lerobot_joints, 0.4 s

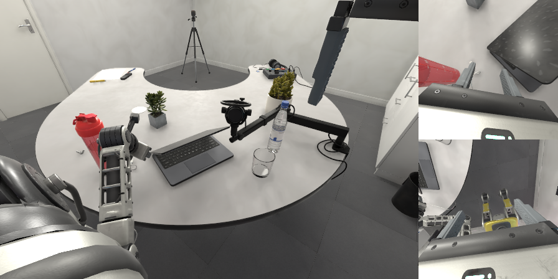R joints 132 9 -91 85 -49 98 -101, 340 28 483, 0 0 -100, 0 -100 0, 110. L joints 6 8 52 111 6 -81 -36, 346 577 119, 46 45 -77, 35 -89 -30, 56. Torso joints 435. Camera 107 55 571, 61 50 -61, 64 -77 0
{"right_j1.pos": 132.1, "right_j2.pos": 8.6, "right_j3.pos": -91.2, "right_j4.pos": 84.9, "right_j5.pos": -48.8, "right_j6.pos": 98.2, "right_j7.pos": -101.1, "right_grip.pos": 100, "left_j1.pos": 6.0, "left_j2.pos": 8.2, "left_j3.pos": 52.1, "left_j4.pos": 110.7, "left_j5.pos": 5.8, "left_j6.pos": -81.2, "left_j7.pos": -35.6, "left_grip.pos": 51, "t1.pos": 434.5}

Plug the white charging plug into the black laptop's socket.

{"right_j1.pos": 132.1, "right_j2.pos": 8.6, "right_j3.pos": -91.2, "right_j4.pos": 84.8, "right_j5.pos": -48.7, "right_j6.pos": 98.2, "right_j7.pos": -101.1, "right_grip.pos": 100, "left_j1.pos": 17.1, "left_j2.pos": 15.6, "left_j3.pos": 58.2, "left_j4.pos": 95.9, "left_j5.pos": 5.3, "left_j6.pos": -88.9, "left_j7.pos": -25.5, "left_grip.pos": 53, "t1.pos": 434.5}
